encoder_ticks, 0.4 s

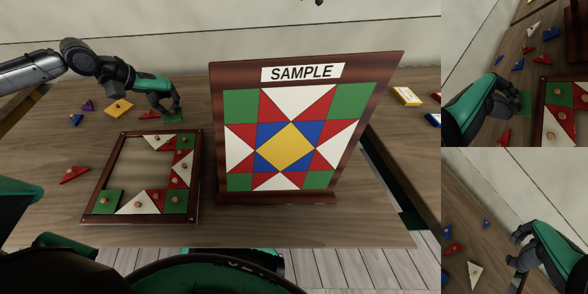R joints 117 25 -75 67 85 -79 14, 651 -61 303, 0 -1 -100, 87 50 -1, 29, tips 15 25 124, 24 69 125, 6 69 125, -10 40 66, -21 39 60. L joints 78 91 -67 125 92 -50 -5, 460 275 82, 2 -1 -100, -78 62 -2, 5, tips 15 -36 124, 24 -57 125, 6 -55 125, -10 -42 58, -22 -41 53. Torso joints 174. Base. Head 14 45. Camera 168 21 402, 51 18 -84, 24 -97 -5
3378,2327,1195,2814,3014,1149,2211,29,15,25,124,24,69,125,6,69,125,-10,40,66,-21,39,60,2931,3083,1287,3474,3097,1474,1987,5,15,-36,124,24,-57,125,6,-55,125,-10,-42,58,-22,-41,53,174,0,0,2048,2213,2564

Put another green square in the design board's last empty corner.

3378,2327,1195,2813,3013,1150,2211,29,16,24,124,24,69,125,6,69,125,-10,40,66,-21,39,60,3000,3352,1169,3509,3376,1472,1590,0,15,-44,122,23,-53,124,6,-53,124,-11,-42,58,-21,-41,53,174,0,0,2048,2212,2564
